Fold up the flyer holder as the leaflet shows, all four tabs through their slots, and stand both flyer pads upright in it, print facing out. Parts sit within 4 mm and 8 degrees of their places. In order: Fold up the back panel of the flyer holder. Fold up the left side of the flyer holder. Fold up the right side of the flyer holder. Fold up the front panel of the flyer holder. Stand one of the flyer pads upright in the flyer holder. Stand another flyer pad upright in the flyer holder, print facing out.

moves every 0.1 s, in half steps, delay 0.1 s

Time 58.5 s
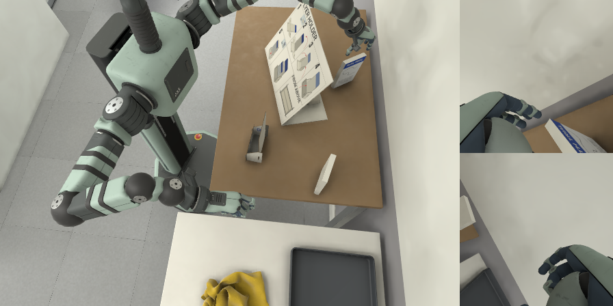C566 R494700298542588479590457501028t513512591i513568591m505537562r492534555e385683298 L606724451499600502405500469070t511503604i517424608m504417606r490418603e526661473

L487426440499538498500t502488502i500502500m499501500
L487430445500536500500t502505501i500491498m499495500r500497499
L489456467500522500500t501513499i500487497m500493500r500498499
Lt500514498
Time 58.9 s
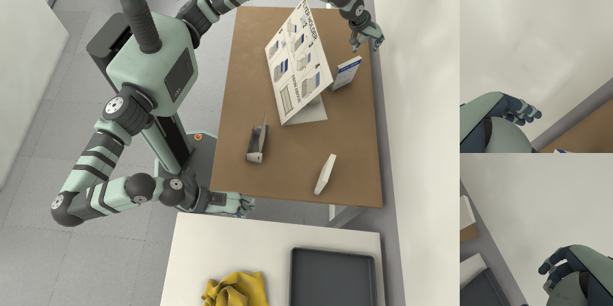C566 R494700298542588479590457501028t513512591i513568591m505537562r492534555e385683298 L604709439500600502400500495066t512498606i517422607m503418606r490414602e522653472

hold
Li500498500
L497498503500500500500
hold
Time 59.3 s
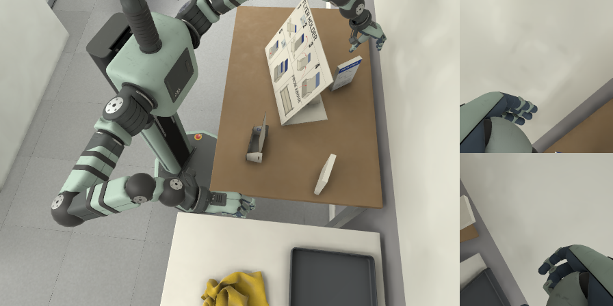C566 R494700298542588479590457501028t513512591i513568591m505537562r492534555e385683298 L604709438500600501400500496081t512508604i517413605m504413605r490412602e522652472

L497502503500498500500t500501500i500499500m500498500r500499500
L496512511500494500500t500505498i500495498m500494498r500495499
L494524521500486500500t500508496i500492496m500491496r500492497
L492540531500478500500t500511495i500488494m500489495r500490495
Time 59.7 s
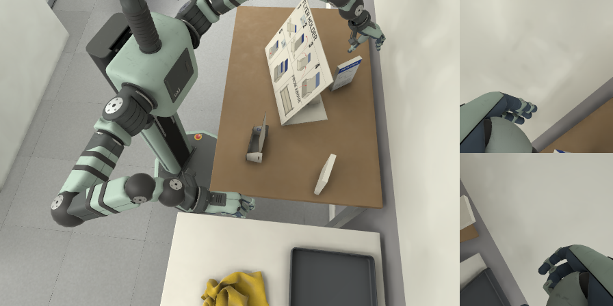C566 R494700298542588479590457501028t513512591i513568591m505537562r492534555e385683298 L603710439500600502400500493081t512511603i517411604m504410605r490410601e522652472

L492554539500472500500t501510494i500487492m500489493r500491494
L489562542501468502500t501511493i500485490m500489492r500491494
L489566536501472502500t498510492i500490492m500489491r500491493
L493566525500480500500t498509492i500489490m500491493r500490493
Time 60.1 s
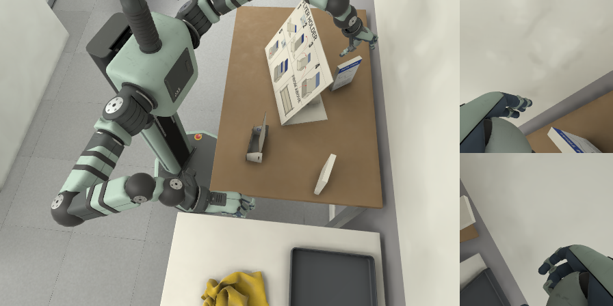C566 R494700298542588479590457501028t513512591i513568591m505537562r492534555e385683298 L602722447499600502404499472081t513524596i517399598m503397596r490398595e523656474

L496560517500490500500t500506494r500492494
L497542508500496500500
L497524503
L498508501
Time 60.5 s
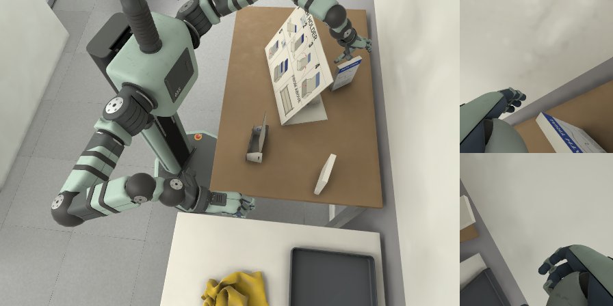C566 R494700298542588479590457501028t513512591i513568591m505537562r492534555e385683298 L601734450498600502406499465081t512531589i517390590m503390591r489389588e526662474

hold
hold
L496504501
L496510501502500499500
L497516500
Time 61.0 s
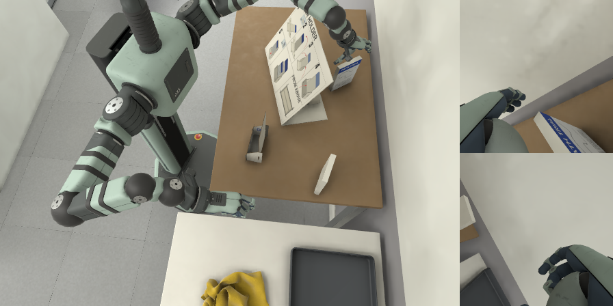C566 R494700298542588479590457501028t513512591i513568591m505537562r492534555e385683298 L601735450498600502406499465081t513531589i517390590m503389591r489389588e526662475

L497522500
L497526500
L497528503
L497526503
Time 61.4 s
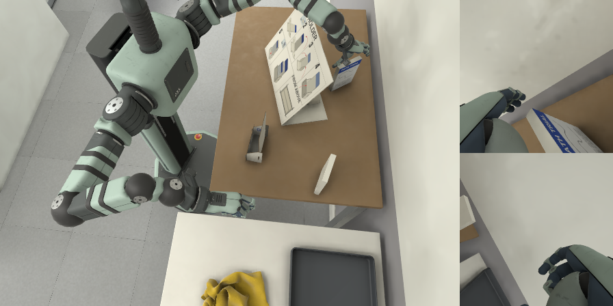C566 R494700298542588479590457501028t513512591i513568591m505537562r492534555e385683298 L601739449499600503406500465081t513531589i517390590m503389591r489389588e527664474

L497522503
L498514501
L498508501
L498504501
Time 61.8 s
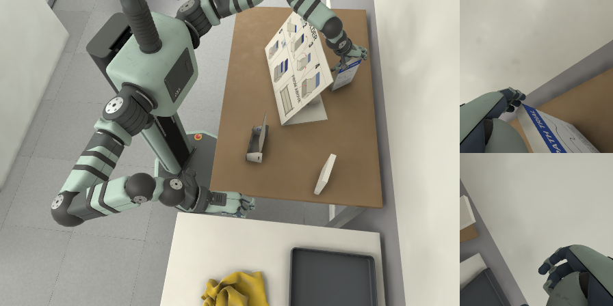C566 R494700298542588479590457501028t513512591i513568591m505537562r492534555e385683298 L601744449499600503406500465081t513531589i517390590m503389591r489389588e527667474

hold
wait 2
Lt500497503i500504503m500503503r500504503
Lt500494506i500507506m500507506r500507506
Lt500490508i500510508m500510508r500510508
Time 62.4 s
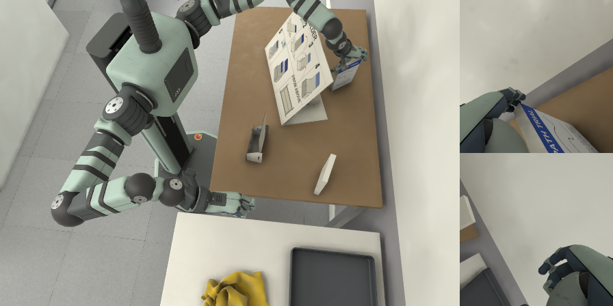C566 R494700298542588479590457501028t513512591i513568591m505537562r492534555e385683298 L601745449499600503406500465081t513531589i517390590m503390591r489389588e528667474

Lt500490507i500511508m500511508r500511508
L498498501i500512508m500505503r500512507
Lt500501500i500512507m500499498r500502501
Lt500506495i500508504m500503500r501501500
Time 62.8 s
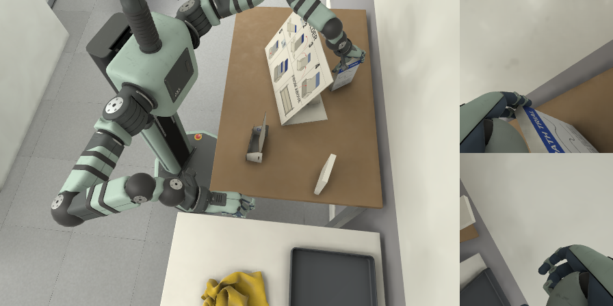C566 R494700298542588479590457501028t513512591i513568591m505537562r492534555e385683298 L601745449499600503406500465081t513522597i517403600m503397598r489401597e528667474

Lt500500499i500500499m500507502r501500500
L497498503t500491504i500503500m500509504
Lt500485507i500506500m500509503r501502501
Lt500487505m500507502r500503501
